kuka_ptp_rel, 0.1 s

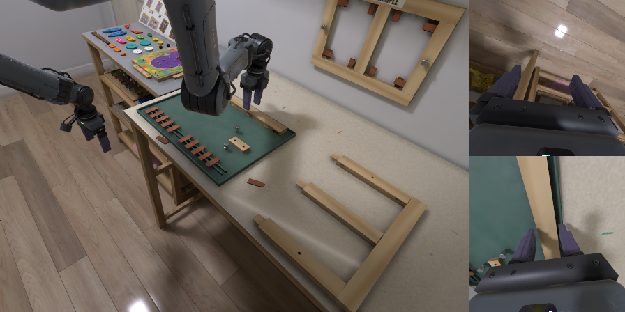R joints 8 -2 -19 83 33 -92 87, 461 -153 850, 0 0 -100, 98 -20 0, 45. L joints -47 -9 12 97 -4 -49 -12, 60 269 694, 0 0 -100, 0 100 0, 94. Torso joints 570. Base. Camera -285 -567 1395, 61 38 -69, 58 -81 6

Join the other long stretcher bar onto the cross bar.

R: PTP_REL {A1 -0.08, A2 -0.36, A3 0.48, A4 -0.75, A5 -0.20, A6 0.84, A7 -0.22}
